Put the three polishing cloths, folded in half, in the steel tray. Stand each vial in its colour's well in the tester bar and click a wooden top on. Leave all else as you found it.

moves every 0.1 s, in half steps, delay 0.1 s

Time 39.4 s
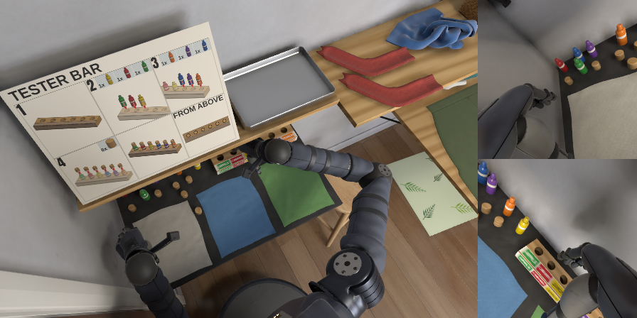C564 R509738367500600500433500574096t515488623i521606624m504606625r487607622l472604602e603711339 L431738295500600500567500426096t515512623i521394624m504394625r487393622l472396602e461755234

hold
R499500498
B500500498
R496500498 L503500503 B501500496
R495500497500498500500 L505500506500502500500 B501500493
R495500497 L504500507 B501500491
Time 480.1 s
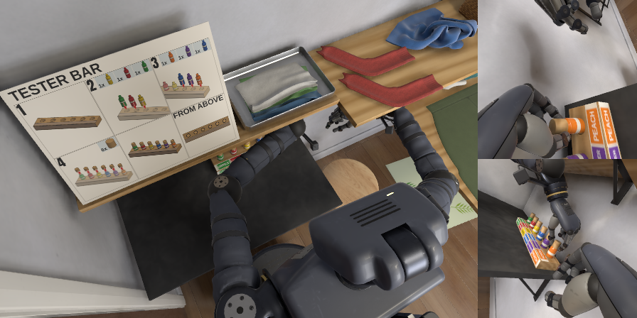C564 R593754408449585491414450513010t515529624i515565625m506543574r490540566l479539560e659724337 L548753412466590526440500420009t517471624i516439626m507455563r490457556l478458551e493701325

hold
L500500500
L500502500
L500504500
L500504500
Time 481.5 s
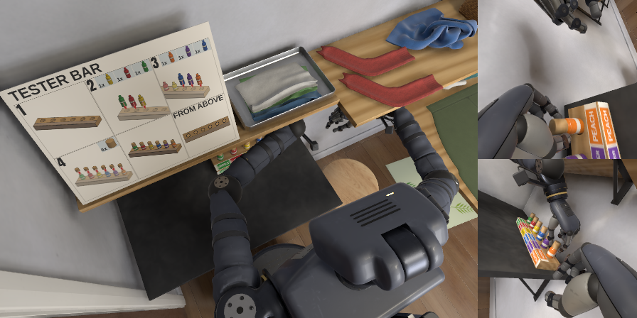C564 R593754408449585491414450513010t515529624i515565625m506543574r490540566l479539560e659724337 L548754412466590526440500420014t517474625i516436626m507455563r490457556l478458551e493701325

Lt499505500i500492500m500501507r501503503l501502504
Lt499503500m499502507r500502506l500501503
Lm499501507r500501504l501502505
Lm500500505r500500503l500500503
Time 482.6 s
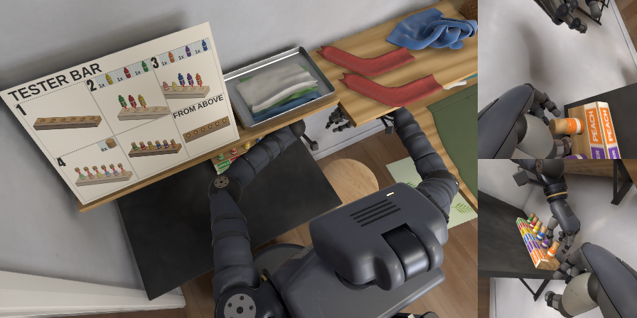C564 R593754408449585491414450513010t515529624i515565625m506543574r490540566l479539560e659724337 L548754412466590526440500420022t515479625i516428626m507457574r490460566l479460559e493701325

L505496496
L512488490
L521478482
L532474476
L531480466
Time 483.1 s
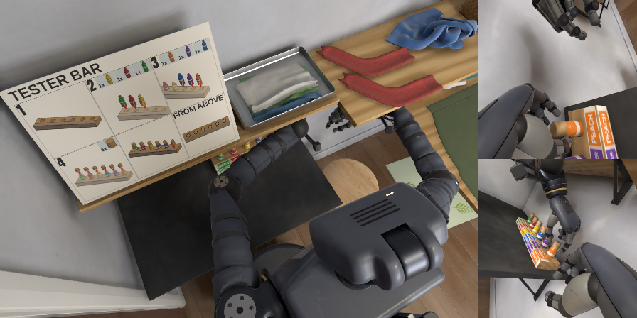C564 R593754408449585491414450513010t515529624i515565625m506543574r490540566l479539560e659724337 L552751409466590526440500420022t515479625i516428626m507457574r490460566l479461560e493701325

L520490455
L508498447e473500496
L502500443e469500494
L500500450e478508492
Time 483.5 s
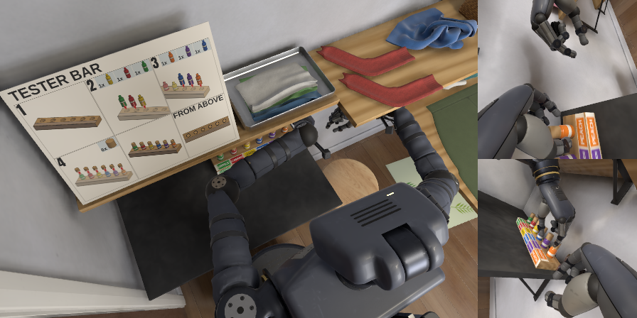C564 R593754408449585491415450514010t515529624i515565625m506543574r490540566l479539560e659724337 L556749401466590526440501420022t515479625i516428626m507457574r490460566l479461560e490701325

L502502465498500501500
L502502480
hold
hold
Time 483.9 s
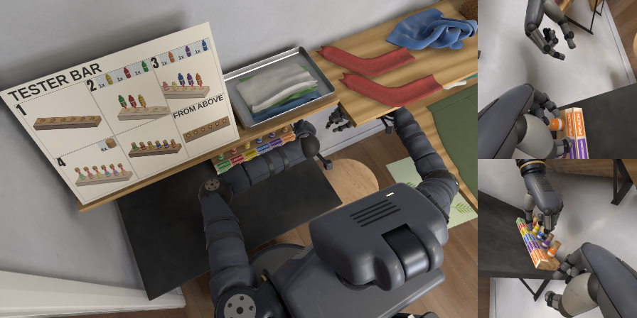C564 R593754408449585491414450513010t515529624i515565625m506543574r490540566l479539560e659724337 L556749392466590526440500420022t515479625i516428626m507457574r490460566l479461560e486702323

hold
hold
Rt500491500i500509500 L497498490t499508500i499492500
Rt500483500i500517500 L490500479500498500500t499516500i499484500
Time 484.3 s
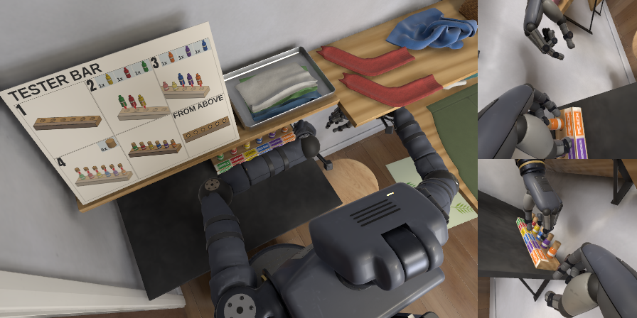C564 R593754408449585491414450513013t515527624i515567625m506543574r490540566l479539560e659724337 L556749392466590526440500420024t515481625i515426626m507457574r490460566l479461560e486702323

Rt500476500i500524500 L486502470t500522500i500479500
Rt500477500i500522500 L485502463500498500500
L482502460500496500500
L482502460
